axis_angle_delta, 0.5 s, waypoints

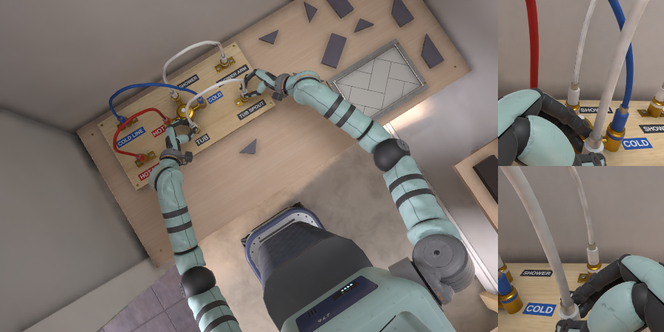R 658 -135 91, 9 78 -62, 98 -17 -7, 12, tips 15 24 104, 17 49 106, 4 49 104. L 655 60 92, 11 -79 -61, -99 -16 3, 12, tips 14 -25 104, 19 -50 106, 4 -49 104. Base. Camera 378 32 1147, 8 -5 -100, -54 -84 0

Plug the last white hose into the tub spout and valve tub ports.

right position: -0.1 0.0 -0.9; rotation: -0.69 0.70 0.19 0.3; gripper: 0.0; thumb: 0.3 3.7 -2.0; index: -0.1 -2.6 -1.4; middle: 0.0 -1.1 -0.5
left position: -0.2 0.0 -0.9; rotation: 0.91 0.42 -0.06 0.5; gripper: 0.0; thumb: 0.4 -3.7 -2.0; index: -0.3 2.9 -1.6; middle: 0.0 1.2 -0.5
base: 0.1 0.0 0.0
